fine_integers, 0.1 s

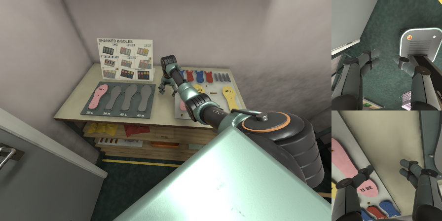R 612 -428 901, 2 -2 -100, 86 50 1, 58, tips 0 -38 145, 12 37 147, -12 37 147. L 207 290 774, -3 13 -99, -11 -99 -12, 30, tips 0 24 145, 12 -23 147, -12 -23 147. Base. Head -36 52. Camera 113 -45 1512, 50 -36 -79, -59 -81 0
61164,-42815,90140,15485,26982,-125,5828,0,-3837,14516,1152,3694,14668,-1151,3708,14678,20709,29012,77393,-30129,1610,513,2993,0,2416,14539,1151,-2287,14666,-1152,-2287,14666,0,0,0,-6296,9076

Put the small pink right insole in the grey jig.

59125,-44667,90168,14569,27596,-101,5977,0,-3884,14518,1151,3746,14671,-1151,3781,14680,20710,29001,77400,-30124,1610,506,2997,0,2368,14490,1152,-2331,14620,-1152,-2331,14620,-3,2,-1,-6288,9077
